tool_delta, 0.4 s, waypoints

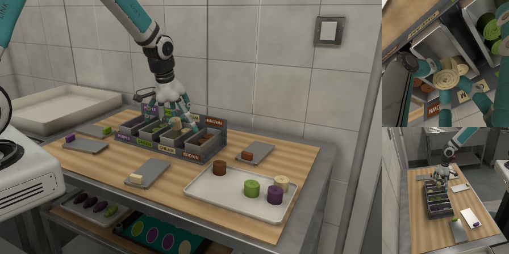R -60 375 963, 14 97 22, 52 -26 82, 32, tips 0 -23 146, 93 -31 143, 15 20 146, -15 20 145, -101 -33 139. Base. Camera 492, -1 39 92, 100 2 0

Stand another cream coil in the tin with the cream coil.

R502508544499500500485t500503499i500500500m498497498r502498499l500500500 B500500500
